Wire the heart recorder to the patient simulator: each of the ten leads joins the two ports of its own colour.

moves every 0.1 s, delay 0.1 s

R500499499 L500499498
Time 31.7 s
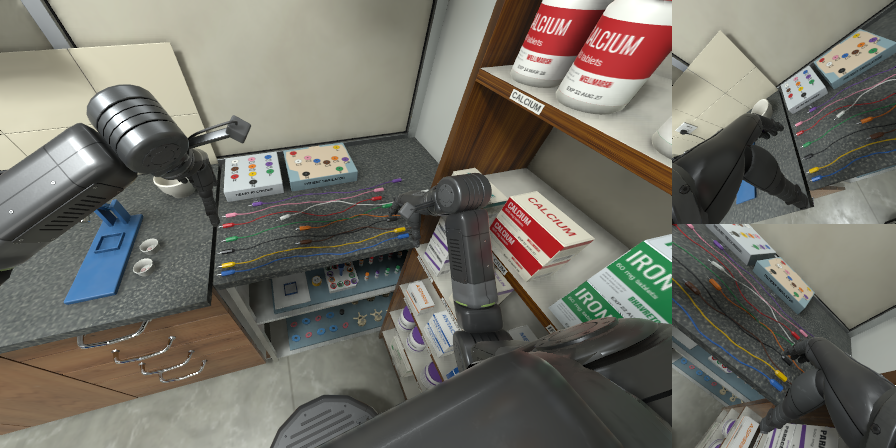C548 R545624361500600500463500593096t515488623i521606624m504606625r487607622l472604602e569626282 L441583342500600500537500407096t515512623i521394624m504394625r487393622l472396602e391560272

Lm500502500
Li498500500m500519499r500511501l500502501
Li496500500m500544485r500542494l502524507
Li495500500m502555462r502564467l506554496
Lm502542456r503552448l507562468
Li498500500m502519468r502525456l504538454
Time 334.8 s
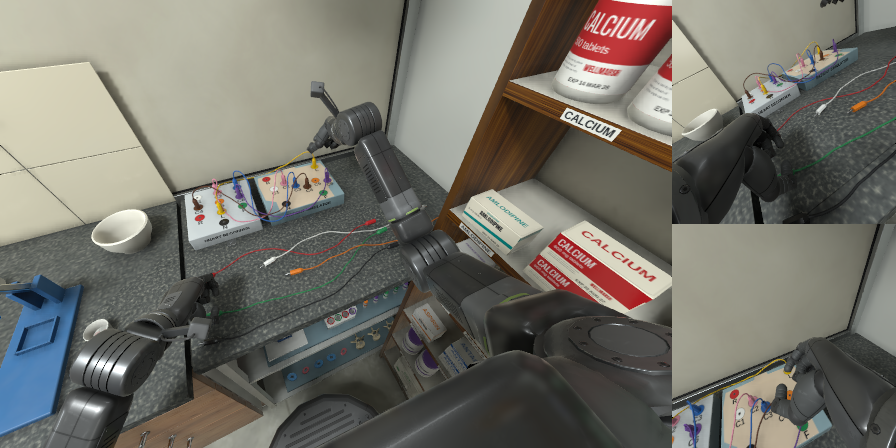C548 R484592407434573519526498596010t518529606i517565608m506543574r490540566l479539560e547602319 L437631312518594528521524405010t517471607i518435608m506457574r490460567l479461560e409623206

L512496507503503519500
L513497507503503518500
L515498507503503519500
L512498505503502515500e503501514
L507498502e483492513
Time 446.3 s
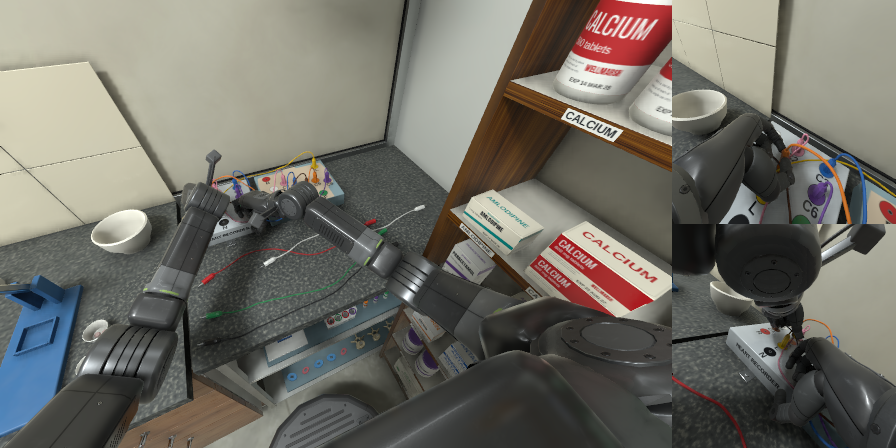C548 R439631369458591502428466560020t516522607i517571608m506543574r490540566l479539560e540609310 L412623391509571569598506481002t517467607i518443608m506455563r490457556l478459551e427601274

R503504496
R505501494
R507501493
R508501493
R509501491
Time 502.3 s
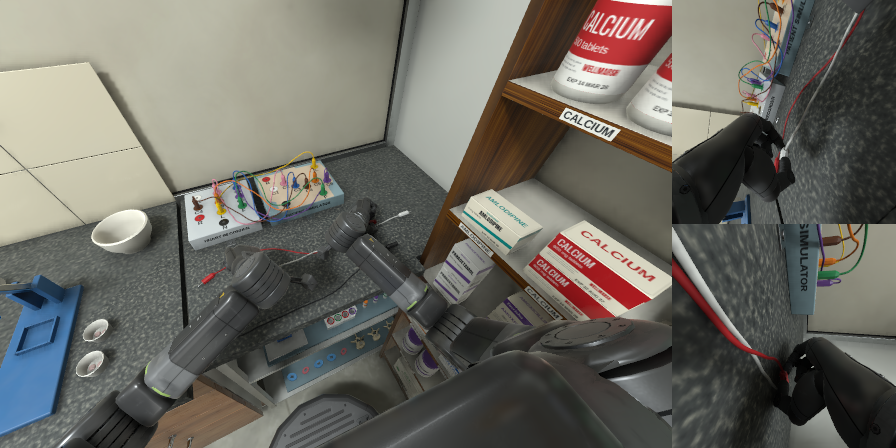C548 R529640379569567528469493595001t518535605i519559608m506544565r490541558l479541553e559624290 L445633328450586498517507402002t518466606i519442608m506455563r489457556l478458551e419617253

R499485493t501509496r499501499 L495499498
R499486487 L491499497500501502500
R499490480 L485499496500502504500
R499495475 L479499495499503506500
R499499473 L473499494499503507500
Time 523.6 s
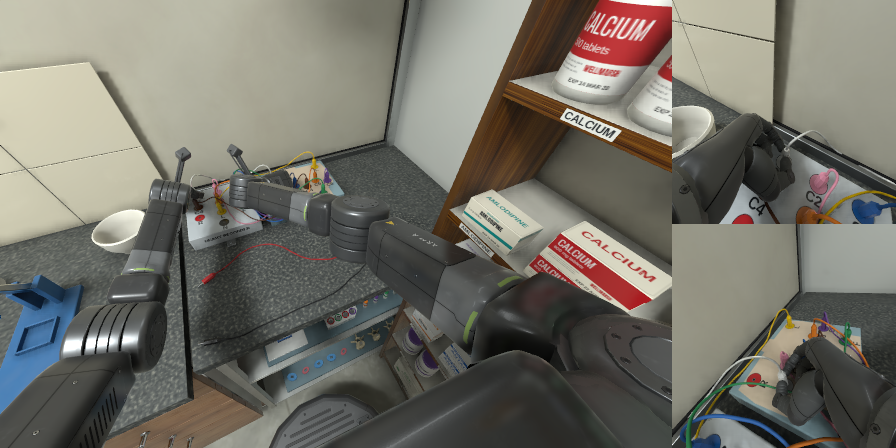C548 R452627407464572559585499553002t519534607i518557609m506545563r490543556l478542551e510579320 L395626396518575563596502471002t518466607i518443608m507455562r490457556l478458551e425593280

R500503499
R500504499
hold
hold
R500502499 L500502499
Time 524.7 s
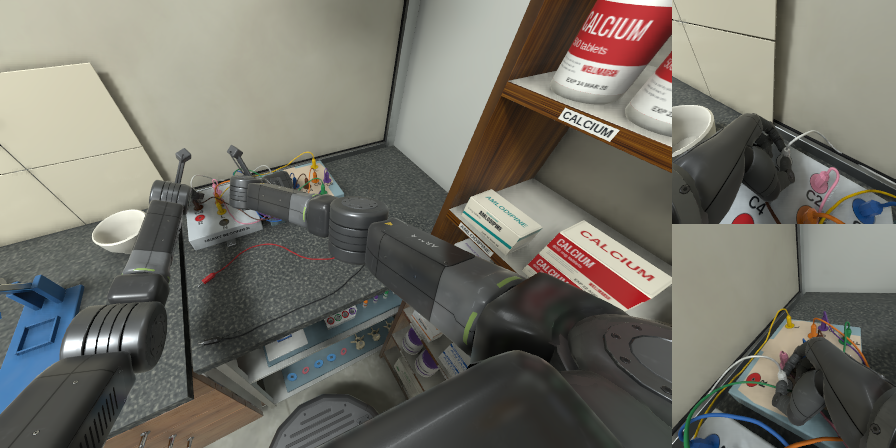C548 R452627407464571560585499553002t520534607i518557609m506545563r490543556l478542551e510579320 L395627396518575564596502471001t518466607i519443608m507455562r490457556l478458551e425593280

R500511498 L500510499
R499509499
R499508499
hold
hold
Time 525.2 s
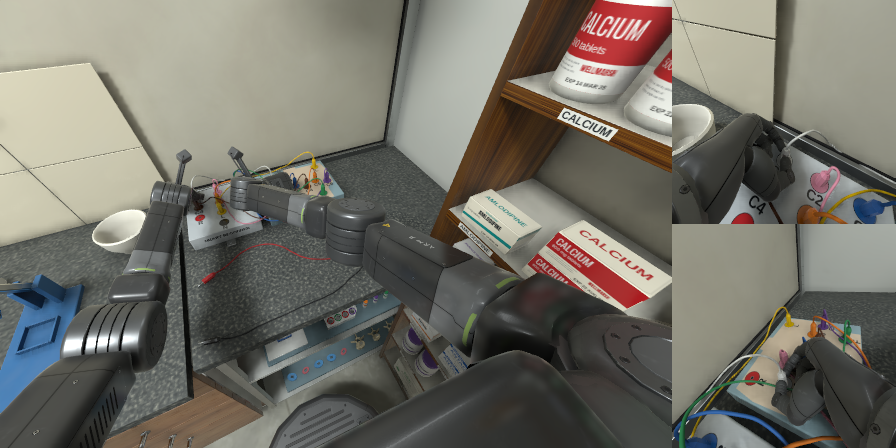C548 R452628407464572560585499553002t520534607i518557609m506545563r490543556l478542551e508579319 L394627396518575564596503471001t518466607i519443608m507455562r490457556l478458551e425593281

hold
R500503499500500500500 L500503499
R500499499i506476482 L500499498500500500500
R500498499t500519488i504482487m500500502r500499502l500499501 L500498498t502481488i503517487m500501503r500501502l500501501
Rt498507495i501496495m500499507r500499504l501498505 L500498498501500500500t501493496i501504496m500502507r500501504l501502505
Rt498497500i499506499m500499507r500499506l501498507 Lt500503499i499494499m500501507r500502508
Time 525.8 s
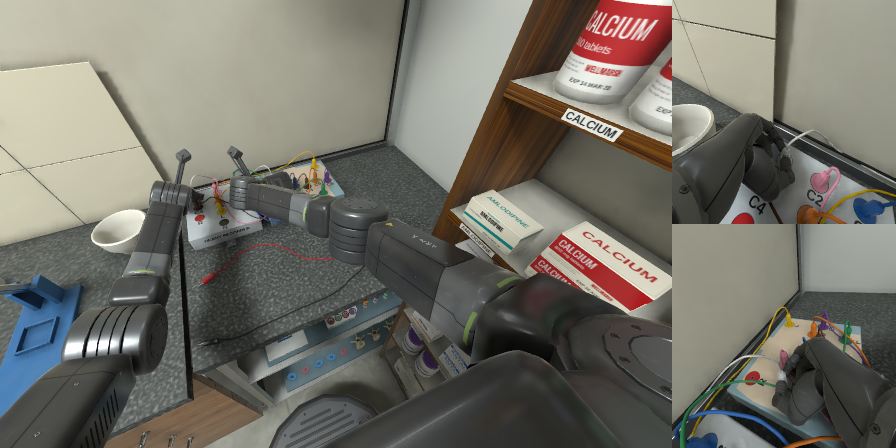C548 R452628406464572559585499553002t520534607i518557609m506545564r490542557l478541551e510579319 L395627395518575563596502471001t518466607i519443609m507456564r490458557l478459552e425594279

Rt498495501i499508499r500499505l501498507 Lt500505499i499492499m500500506
Rt498494502i499508500m500500502r500500502l500499505 Lt499506500i498492500m500500506r500501505
Rt499497500m500500502r500500502l500500504 Li499496500l500500502
Rt500500499i500503500m500500504r500500502l500500503 L501499499t499503501i499500500r500500502
R501498500 L501498499i500501500
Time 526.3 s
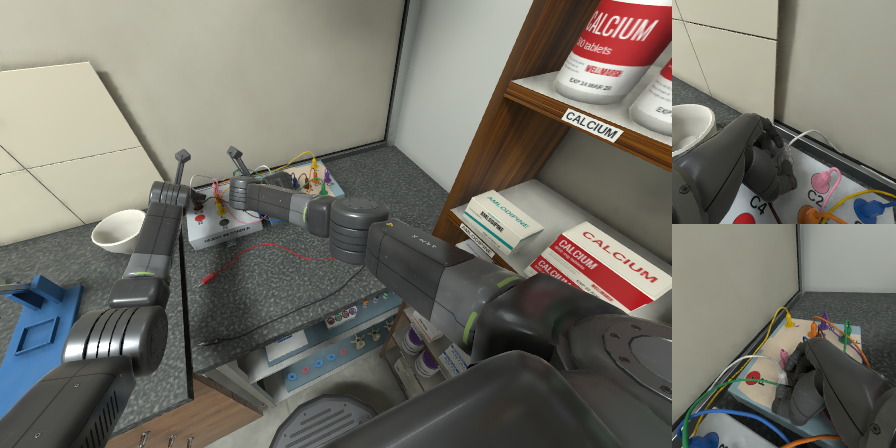C548 R452628406464572559585499553010t517529607i517566607m506544571r490541563l479539560e510580319 L395627395518575564596502471011t517472606i517435608m507457574r490460565l478460557e425594279

R500493500499500500500r500500502 L501494500501500498500t500500501l500500502
R499486501498500501500r500499501 L502489501502500497500t500499500
R498482500i500499501r500499501l500500499 L502484501502500497500
R499482500i500498501 L503484500t500498499l501501501
R500488499i500498500 L502489500
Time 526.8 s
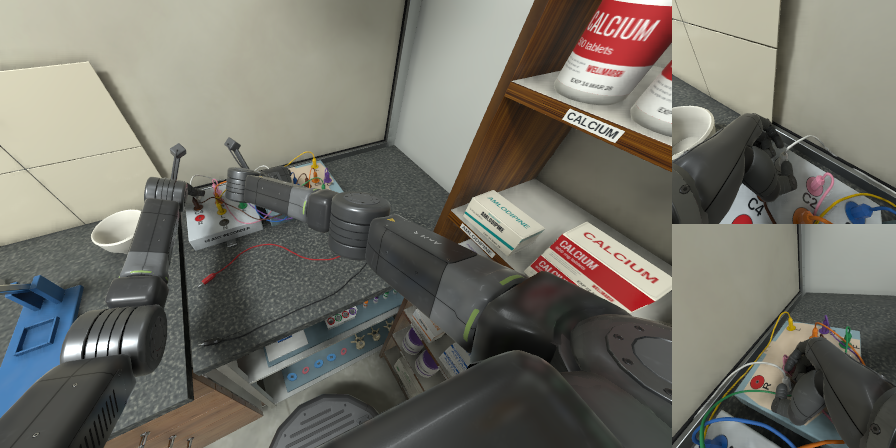C548 R451624406464573558585500553010t517530606i518567608m506544574r490540566l479539561e511577320 L395624395520573565596500471011t517472607i518435608m507457574r490460566l478460559e425594278

hold
hold
Ri500499500
hold
Re499497500
R502499498t500502500i500497500 L501498500t500498500i500503500
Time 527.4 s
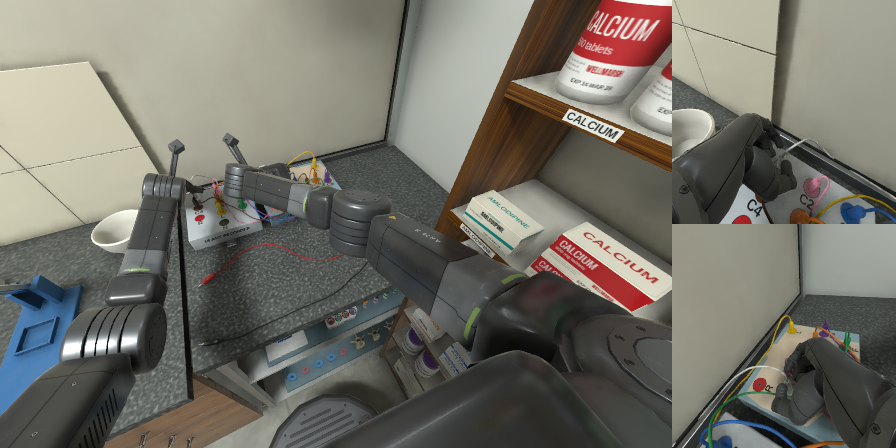C548 R451621407464573558585500553009t517530606i518564608m506544574r490540566l478539560e511576320 L396621396520573565596499471009t517471606i518435608m507457574r490460566l479461560e425593279

Rt500504500i500495500 Lt500496500i500505500
Rt500504500 Lt500496500
Rt500503500i501495500 Lt500497500i500505500
Rt500502500i501495500 Lt500498500i500505500
Rt500502500i501495500 Lt500498500i501505500
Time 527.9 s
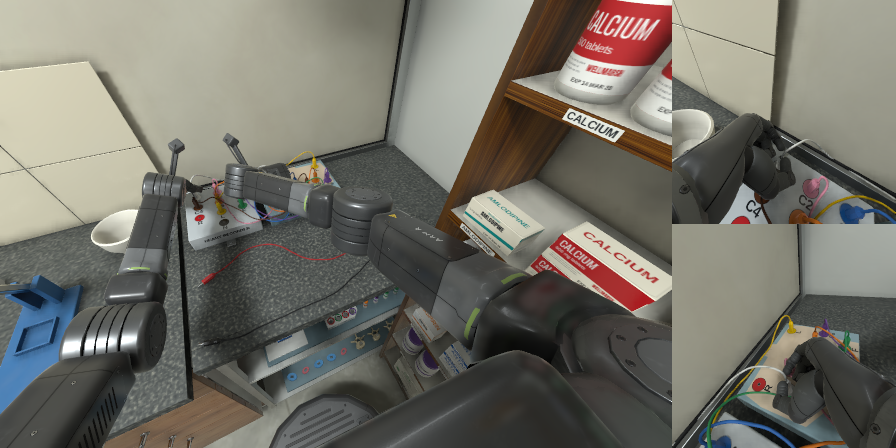C548 R451621407464573558585500553002t517534607i518558608m507544574r490540566l478539560e511576321 L396621396520573565596499471002t517466606i518441608m507457574r490460566l479461560e425593279

Rt500502500i500495500 Lt500498500i501505500
Rt500503500i500495500 Lt500497500i501505500
Rt500503500i500495499 Lt500497500i500504500
Rt500503500i501495499 Lt500497500i500504499
Rt500504500i501495498 Lt500497500i501505499
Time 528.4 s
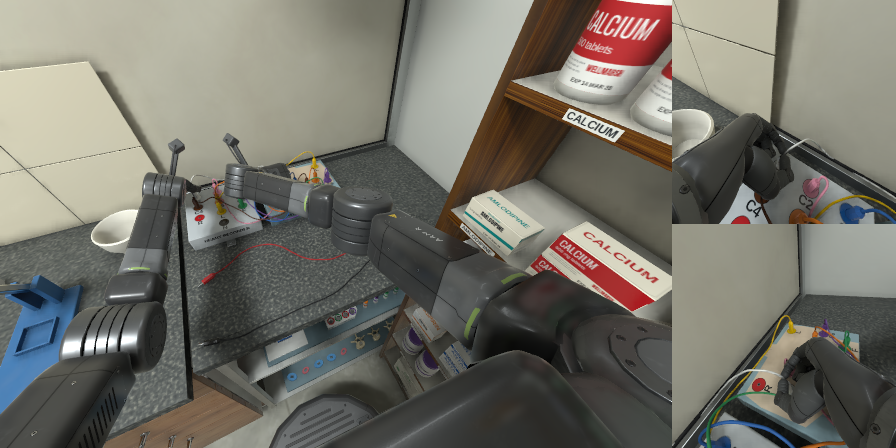C548 R451621407464573558585500553000t518537607i519553609m507544574r490540566l478539560e511576321 L396621396520573565596499471000t517463607i519447608m507457574r490460566l479461560e425593279

Rt500505499i501495498 Lt500495499i501505498
Rt500505499i500499499 Lt500498499i500501499
Rt500505496i501494496l501500499 Lt501490494i502509493m500500499r500500499l500500499
Rt502515490i503485489m500500497r500500498l501500497 Lt503481487i504517486m500500497r500500497l500500497
Rt503522483i505478482r500500497 L501499499t504475481i506523480l501500497
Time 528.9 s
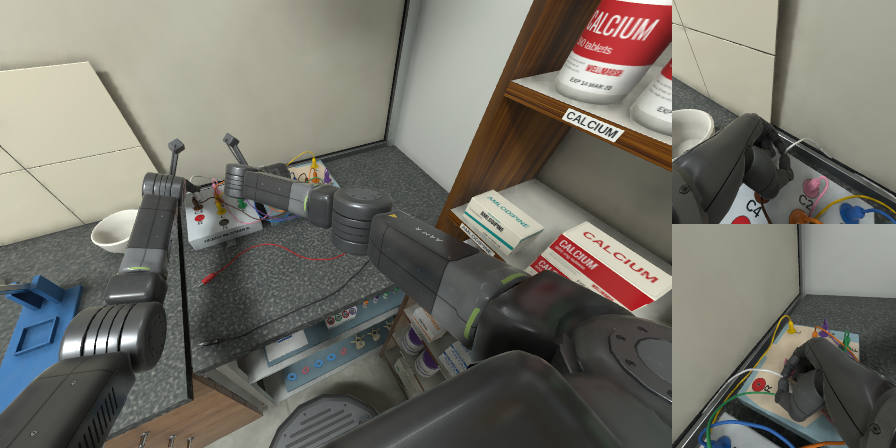C548 R451621407464573558585500553000t518540607i519552608m507544574r490540566l479539560e511576321 L396621396520573565596499471000t518462606i519448608m507457574r490460566l479461559e425593279

Rt504524482i506478481m500500497r500500497l501500497 Lt504476483i506522482m500500497r500500497
R501497498i505479482m500500497r500500497l501500497 Lm500500497r500500497l501499497
Rm500500497r500500497 Li505520484m500500497
R502498498m500500497r500500497l500500498 L500498499i505520483m500500497r500500497
R502499499m500500497r500500497l500500498 L500499499t504477483m500500497r500500497l500500498
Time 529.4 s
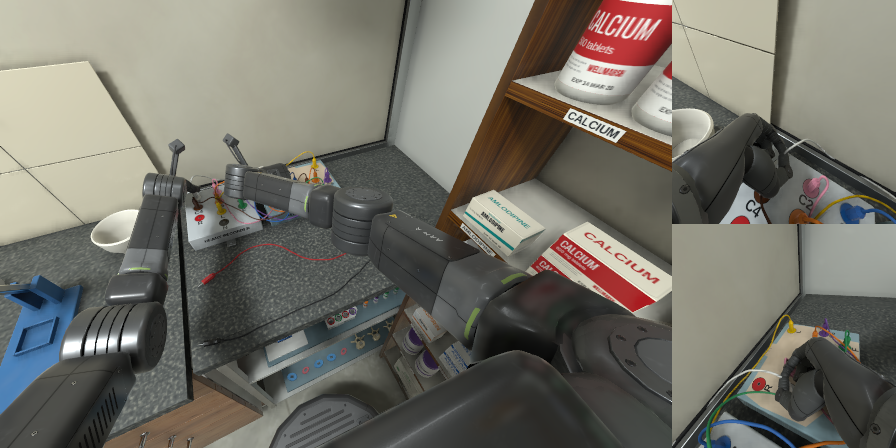C548 R451622406464573558585500553000t518541606i520550607m507544569r490540561l479539555e512576321 L396622396520573565596499471000t518459605i520451607m507457569r490460561l479460555e425593279

R502500499m500500497l500500498 L500500499m500500497l500500498
R502501498m500500497r500501497l500501498 L501501499m500500497r500499497l500500498
R502503499m500500497 L501503499l500499498
R502505499l500501499 L501506499t504479485i505519484m500499498
R502507499m500501498r500501499l500501499 L500508499i505520484r500499499
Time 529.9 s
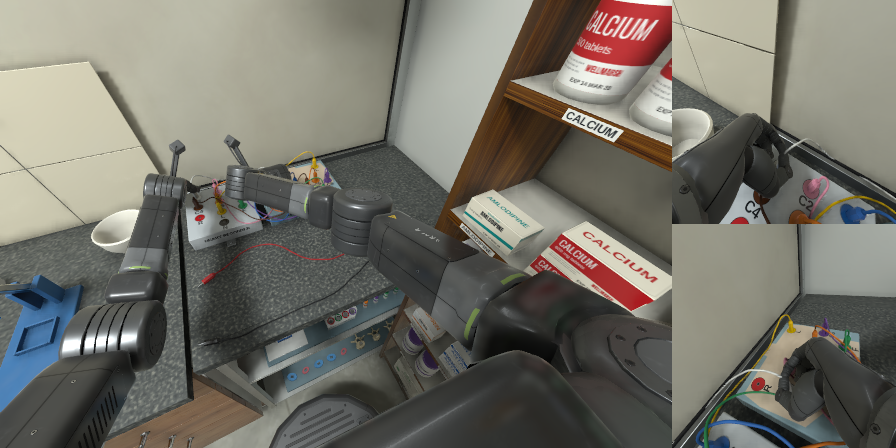C548 R451622407464573558585500553000t518541606i520550607m507544564r490540557l479540552e511576321 L395622397520573566596500471000t518459605i520451606m507457564r490459557l479459552e425592280

R502509500 L499511499t504477483i505521483l500499499
R501511500r500501499l500501499 L500512498m500499499r499499499
R500511499r499501499l500501499 L501511498r499499499
R501512499 L501511499499499500500r499498499
Rr499502499 L500512499
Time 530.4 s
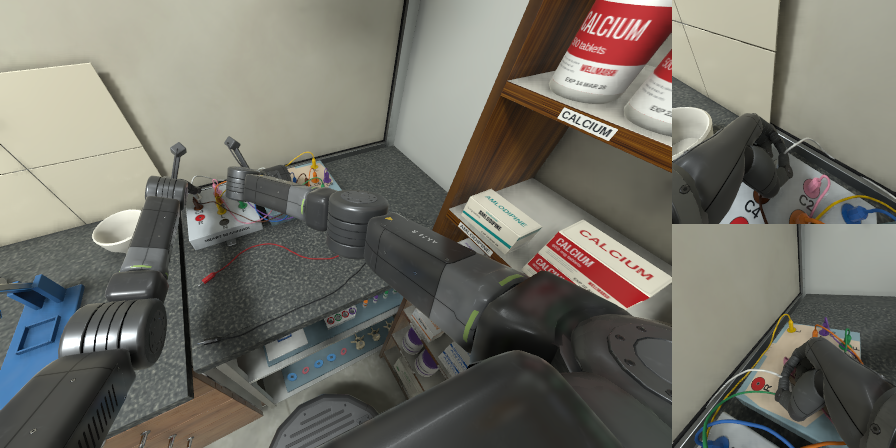C548 R451623408463572559585500553000t518541605i520550606m507545563r490542556l478542551e509576321 L395623398520572566596500471000t518459605i520451606m507455563r490458556l478458551e425592281

hold
Rr500501500
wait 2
R501505499500500500500 L500505499499500500500
R500499499i505480484 L500499498500500500500t504478484i505520484
R500498500t502516489i503487489m500500502r500499502l500499501 L500498498t502485490i503513490m500500502r500501502l500501501
Rt500501497i500502498m500500505r500499504l501499503 Lt501498498i500498498m500501505r500501503l501501503
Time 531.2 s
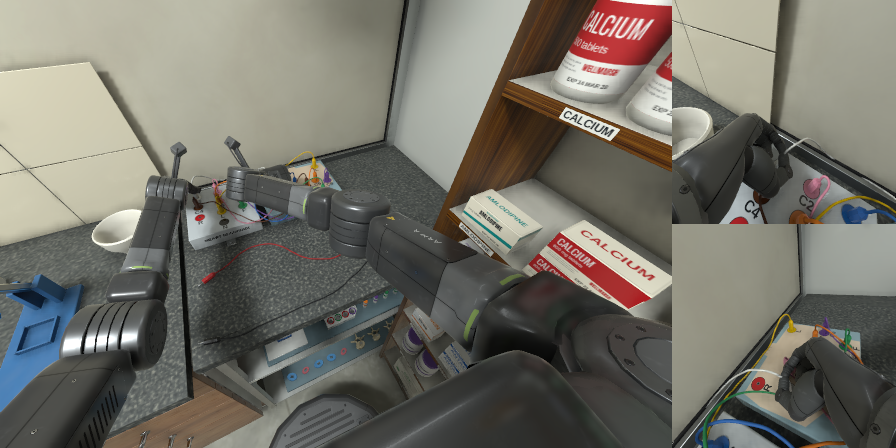C548 R451622407463572559585500553000t518541606i520550606m507545563r490543556l478542551e510577321 L395623397520572566596501471000t518459605i520451606m507455563r490457556l478458551e425593280

R501499498501500500500t499490501i498513501m500498508r500497507l501498507 Lt500510501i498486501m500503508r500502508l501502507
Rt500487502i498515502m499499509r500498508l501499505 Lt500512502i498484502m499501509r500501505l501502505
Rt500486503i498515502l500499502 Lt500513502i498485502l500501503
Rt500493501i499506501m500500502r500500502l500500502 Lt499507501i499495501r500500502l500500502
Rt500499500i500501500m500500502r500500501 Lt500501500m500500502
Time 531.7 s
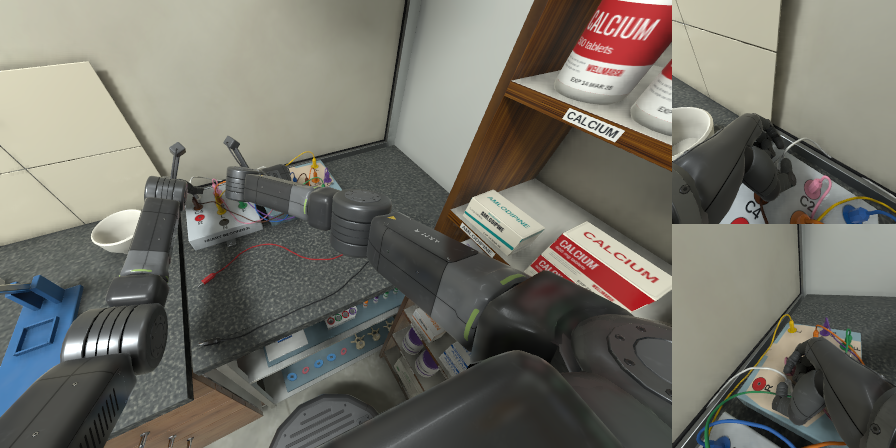C548 R451622407463572559585500553009t518530607i518564608m506543573r490540565l478540557e511577320 L395623396520572567596501471009t518470607i518435608m506457573r490459562l479461557e425594279

R501498498i500498500m500500501 L501497499i500502500m500500501r500500502
R501493498l501500501 L501493499r500500502l501500502
R501486498 L501487499
R502476499t500501500l500500501e507488508 L501479498r500501501
R502470499500498500500e510484511 L502472497501501500500e494496500
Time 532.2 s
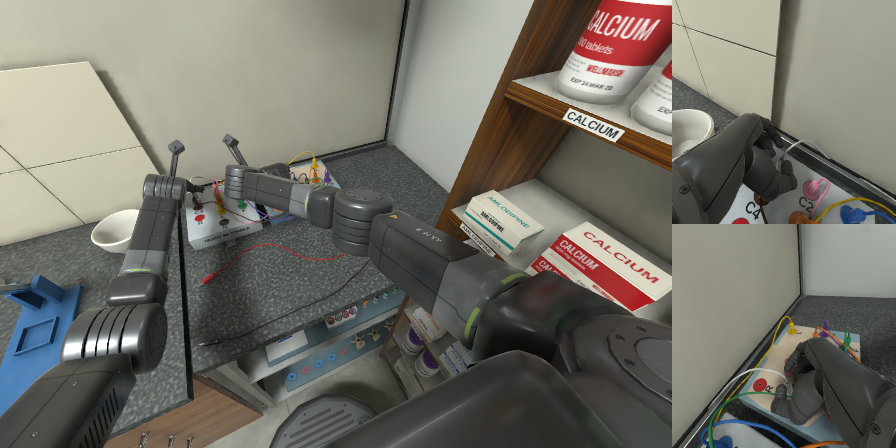C548 R451620407463572559585500553010t518529607i518565608m506543574r490540566l479539559e512576321 L395620396520572567596500471011t518471607i517435608m506457574r490459565l479461559e425593279

R503466500500494500500 L503467492500504500500e491499497
R504468500500490500500 L504465487500507500500e488503493
R505476501499487500500 L505473481499510500500e482508488
R504484501499485500500t500499500i500501500 L507481477499513500500i500500499e476509483
R504490501500484500500 L508487475499515500500t500501500e472508479
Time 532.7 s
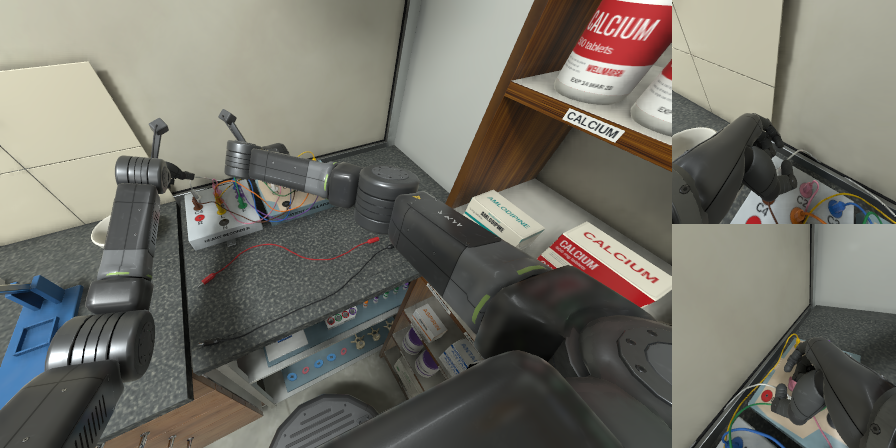C548 R452605407456572554578499563009t518530607i518565608m506543574r490540566l478540559e523570328 L397605392525572565593501463010t518471607i517435608m506457574r490460566l479461560e420595276

R504491500500484500500 L508487475499515500500e472505479
R504492500500485500500 L508489475499515500500e476504481
R505491501500485500500 L508489476499514500500e481504483
R504491501500486500500 L508490479499512501500i500500501
R504493501500489500500 L506491482499510500500
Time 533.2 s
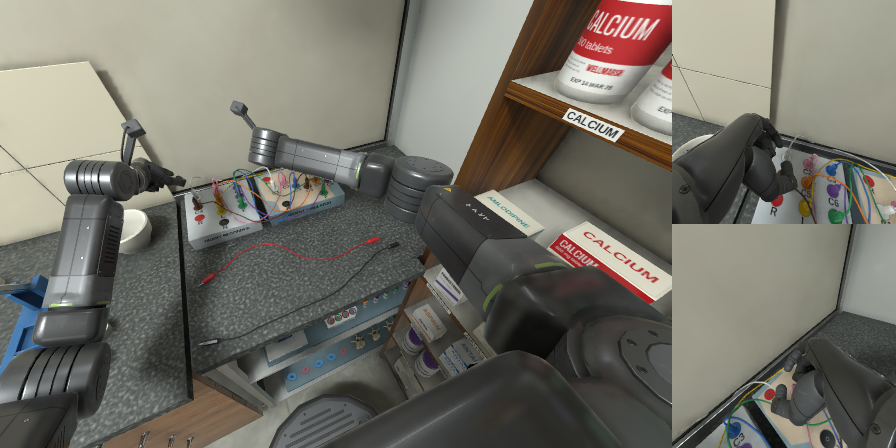C548 R453601407444573540557499582011t518529607i518566608m506543574r490540566l478540559e537569333 L401600379540573555581500441011t518472607i518435607m506457574r490460566l479461560e407599266

R502495501500492500500 L505493487500508500500
R501496500500494500500 L502496491500506500500
L502498495
R501498499
hold
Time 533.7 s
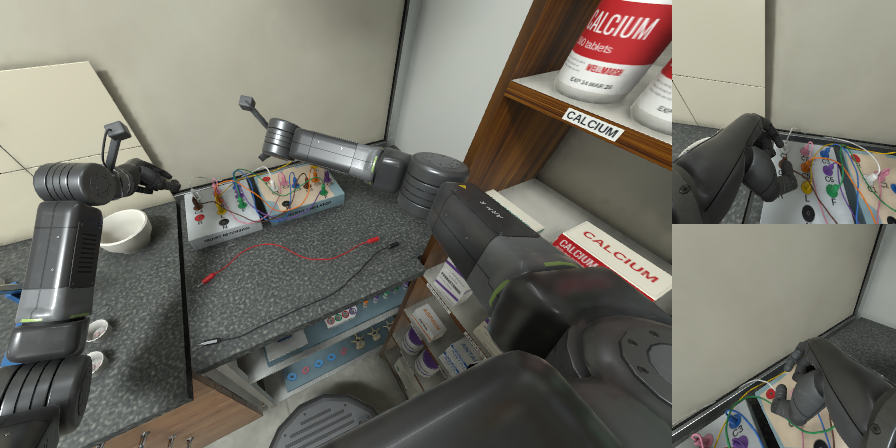C548 R453599408439573532546499589011t518529607i518566608m506543574r490540566l478540559e542568333 L403597373546574549573500432011t518472607i518434608m506457574r490460566l479461560e403599262

hold
Re497504499
Re495514496
Re493523493
Re491526491
Re489525490
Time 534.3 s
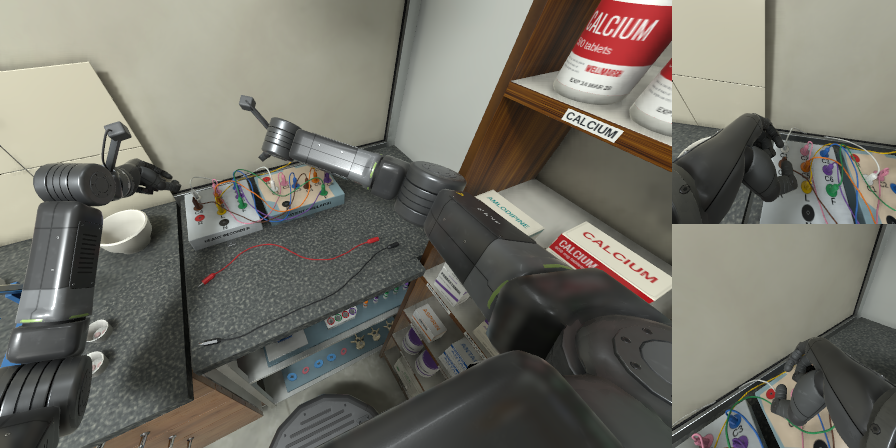C548 R453599408439573532546500589011t518529607i518566608m506543574r490540566l478540559e541573332 L403597373546574549573500432011t518472607i518434608m506457574r490460566l479461560e403599262

Re487524489
Re486523488
Re484522487
Re482520486
Re480519485
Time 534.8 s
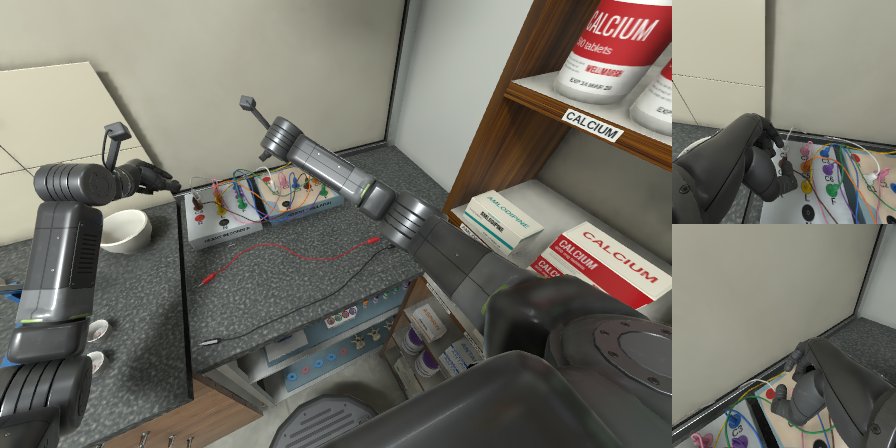C548 R454599408439573531546500589011t518529607i518566608m506543574r490540566l478540559e535585326 L403597373546574549573500432011t518472607i518434608m506457574r490460566l479461560e403599262

Re480517485
Re479515485
Re477512484
Re478509485
hold
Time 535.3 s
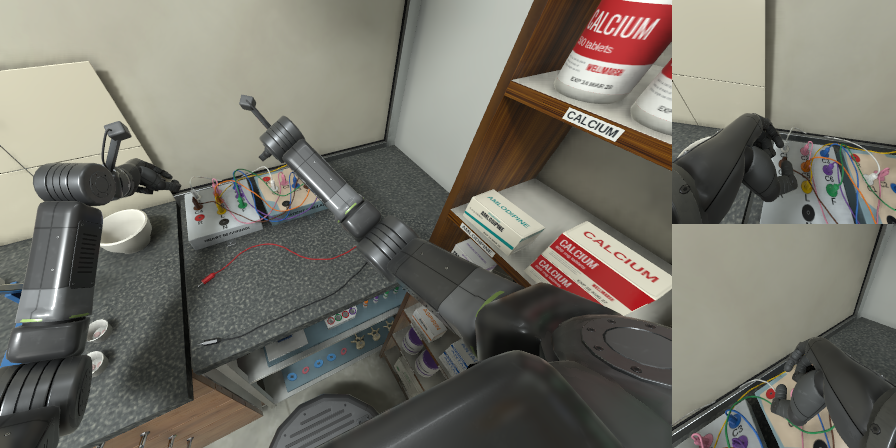C548 R454599408439573531546500589011t518529607i518566608m506543574r490540566l478540559e525594318 L403597373546574549573500432011t518472607i518434608m506457574r490460566l479461560e403599262

hold
hold
R501504492502499499500e506506498 L504499494500500501500t500499500i500501500
R499508485504498499500e514512497 L506499487500501503500
R495503483510496500500e521512500 L509501481501502507500
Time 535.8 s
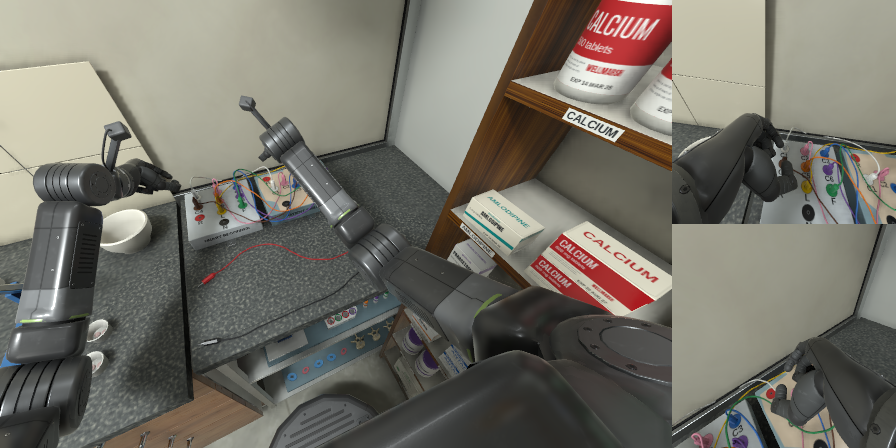C548 R454600407439573532545498589011t518529607i518566608m506543574r490540566l478540559e523596316 L404597372546574549573500432011t518472607i518434608m506457574r490460566l479461560e403600261

R491493487515493501500e521510500 L511503478503504510500
R489487489518492502500e516510497 L513506476505505512500
R489486489519493503500 L513508475506505513500
R489483487520493504500 L513510473507505512500
R491482486519494504500 L513511472508505512500
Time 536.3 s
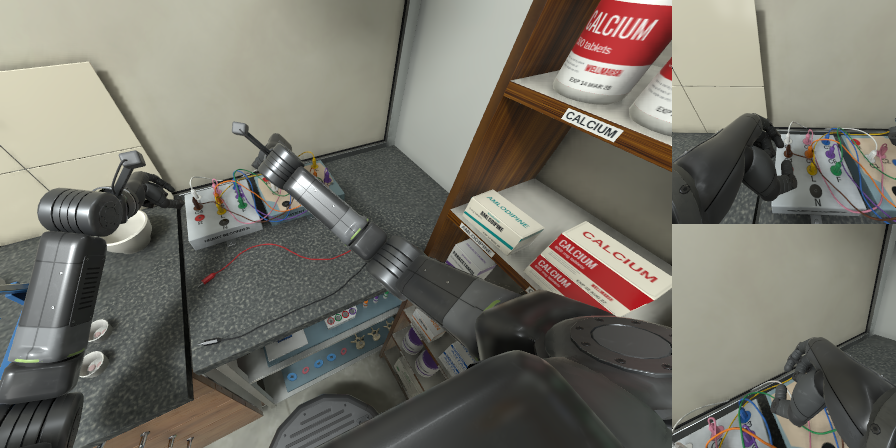C548 R449597401435562543536476590011t518529607i518566608m506543574r490540566l478540559e531603314 L408600362535578551567517428010t518471607i518435608m506457574r490460566l479461560e401607251

R492480484519495504500 L513513469508505512500
R493480483520495504500 L514514468508505511500
R495479482521496503500 L514516466508505511500
R498479482520497503500e505510490 L514516465508504512500
R501478482519500502500e507507494 L514515465507503513500
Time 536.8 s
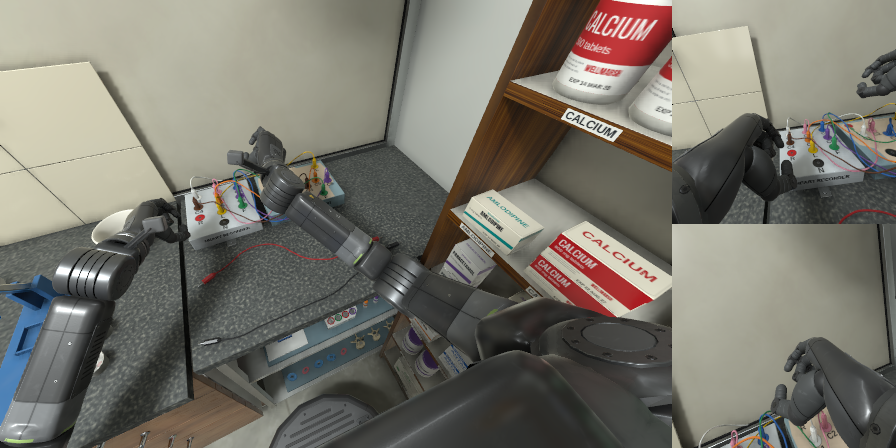C548 R444587394427541555531448579011t518529607i518566608m506543574r490540566l478540559e534610309 L414607346524576560555540427010t518471607i518435608m506457574r490460566l479461560e401616230

R506481484518503500500e509504498 L514514466505503513500
R512489488515507498500e512503501 L513513468504502514500
R518498493510510495500e513501502 L512512471503501514500
R523510497504513493500e510504498 L512511473502500514500
R525520499498515491500e506507493 L511509475501499515500
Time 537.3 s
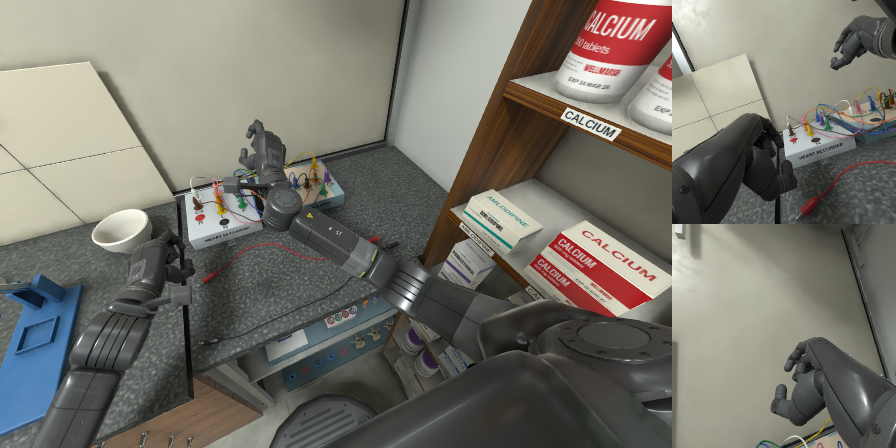C548 R448580387433525569534427560011t518529607i518566608m506543574r490540566l478540559e540612308 L420615330508574566540559429010t518471607i518435608m506457574r490460566l479461560e405621209

R525527499494516490500 L510509477499497515500
R524528498492515489500 L509508479499496514500
R524528497491514489500 L509506481498496514500
R524528496490513488500 L509506482497496514500e515504487
R524528494489512488500 L509506484496495513500e514503490
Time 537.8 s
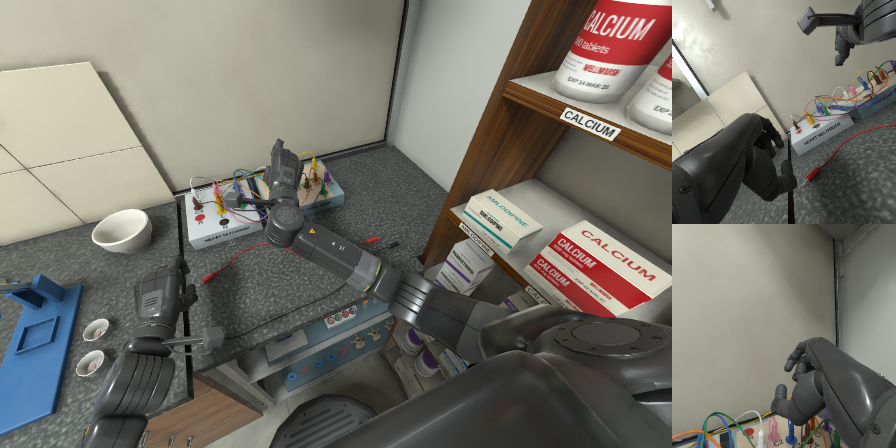C548 R461593387458542580536426557011t518529607i518566608m506543574r490540566l478540559e541616303 L424619318486574566527567430010t518471607i518435608m506457574r490460566l479461560e414624198

R523527492489512488500 L508505485496494513500e516504492
R523527490489511488500 L508504485495494512500e518505494
R523526490489510487500 L508505486494494512500
R524525489488510486500 L507505487493494511500
R523523487488509486500 L507504488492493510500
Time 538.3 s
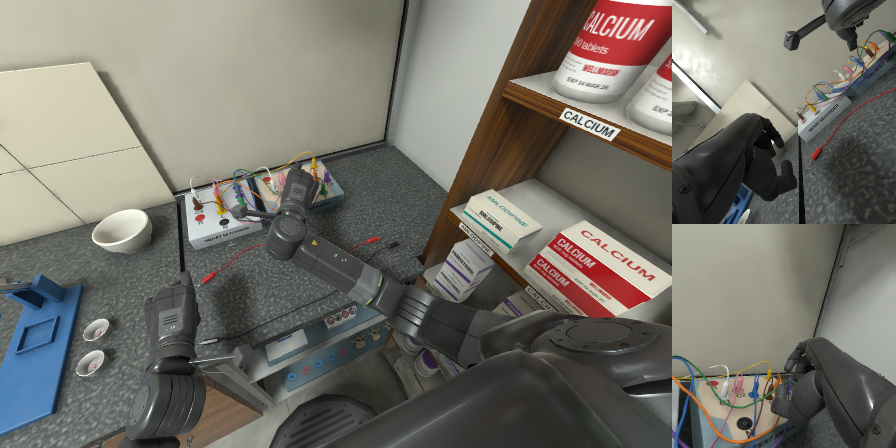C548 R474608383486564576532430564011t518529607i518566608m506543574r490540566l478540559e542620299 L426622310463573557519566427010t518471607i518435608m506457574r490460566l479461560e422626194

R522522486488508486500e502503495 L507504489491493509500
R521521486487507486500e502502497 L507504491491493509500
R521519486487507486500 L506504492490494509500
R521517485487506486500 L506504492489494508500
R519515484487505486500 L505504492489494506500
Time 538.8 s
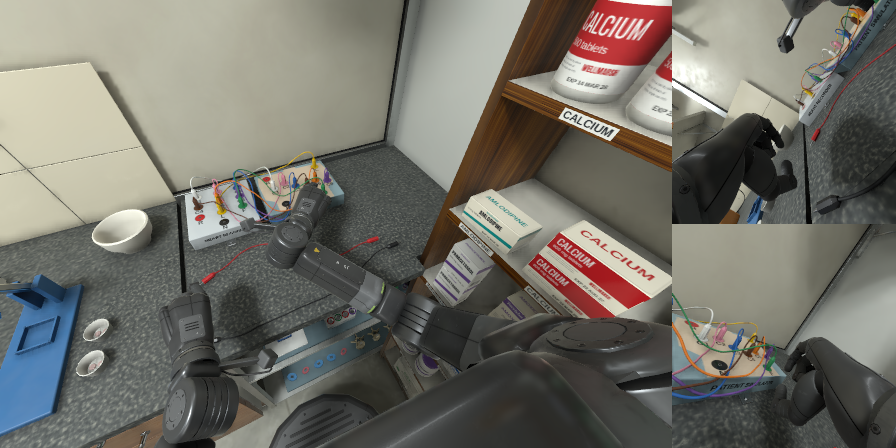C548 R486620375514579560525439575011t518529607i518566608m506543574r490540566l478540559e542621296 L429625304445573540517557420010t518471607i518435608m506457574r490460566l479461560e432629196

R519514483486504485500 L505504493489494505500
R518512484487503485500 L505504494488494505500e509504516
R517510484487502486500 L505504495488494504500e500503521
R517509485486501486500 L504504495488494504500e496503524
R516507485486501486500e499502497 L504504496488494503500e498502524
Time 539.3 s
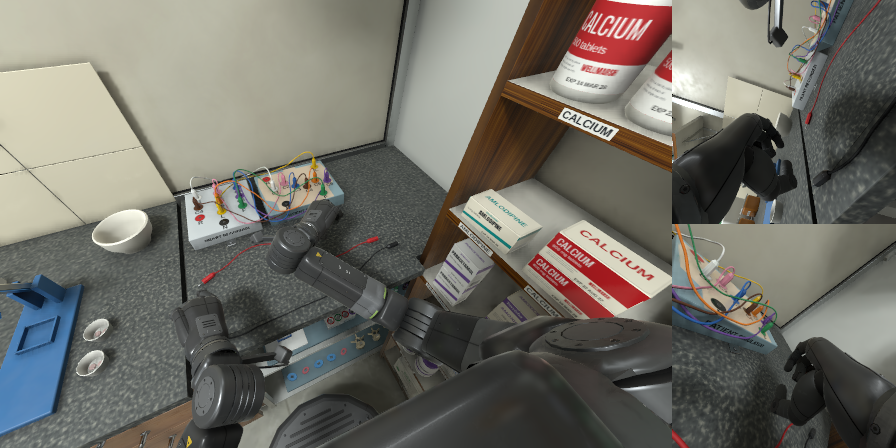C548 R497628366538584539516452586011t518529607i518566608m506543574r490540566l478540559e543623294 L431627299434573519521542412010t518471607i518435608m506457574r490460566l479461560e437632203

R516505485486500486500 L504504496487495502500e504502521
R515504485486500486500 L503504496487495502500
R515502486486499486500 L503506496487495502500
R515500487486499486500 L503506497487495502500
R515498488486498486500e498501498 L503507497487496501500e519501510
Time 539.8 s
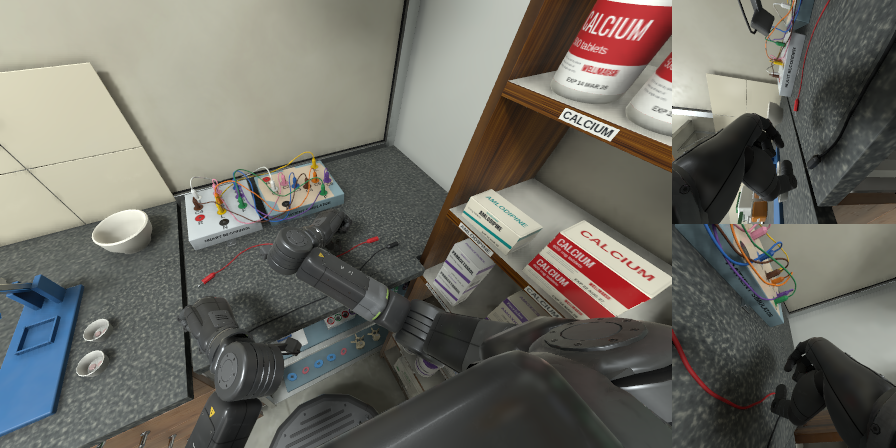C548 R506631357558579519506472596011t518529607i518566608m506543574r490540566l478540559e544623293 L433630296430571496528523407010t518471607i518435608m506457574r490460566l479461560e440633212

R514496489486498487500e492505489 L503508497489497502500e517501507
R511494492489498489500e490506487 L502510497492498502500
R508492496493498492500e492503491 L501510498495499502500
R504494499497499495500e496501496 L500506499
hold
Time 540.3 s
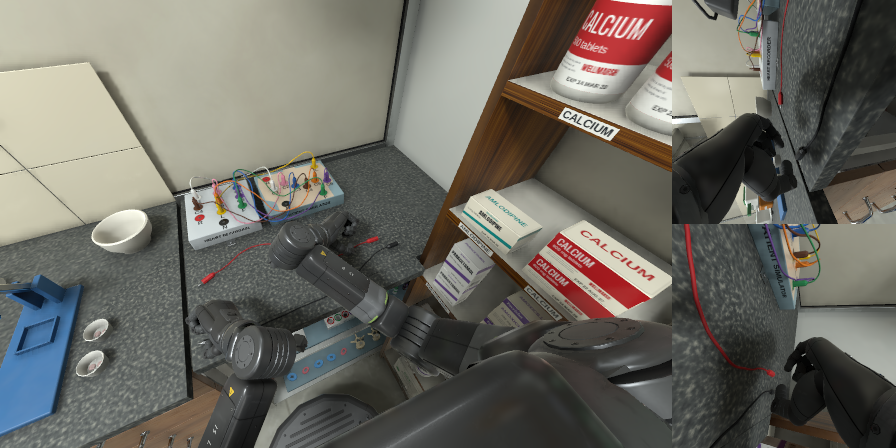C548 R513628352573568506499492600011t518529607i518566608m506543574r490540566l478540559e541624290 L434634294428567481532507406010t518471607i518435608m506457574r490460566l479461560e446633216

hold
R500499500
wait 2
L499500500
R500500501 L499500501
L499500501
hold
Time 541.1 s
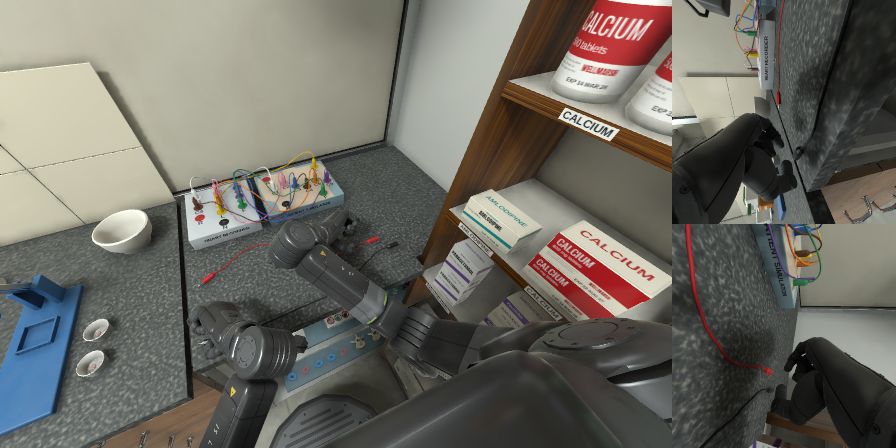C548 R513627352574567506499493600011t518529607i518566608m506543574r490540566l478540559e541624290 L434635294428567480532507406010t518471607i518435608m506457574r490460566l479461560e446633215

hold
L500501499500503500500t500499500i500502500
L501504499500505500500t500498499i501503499m500500499l500500499
L501508499500507500500t500499500i500501500m500499500l500501500
L501511499500508500500t500498499i500503499m500500499l500500499
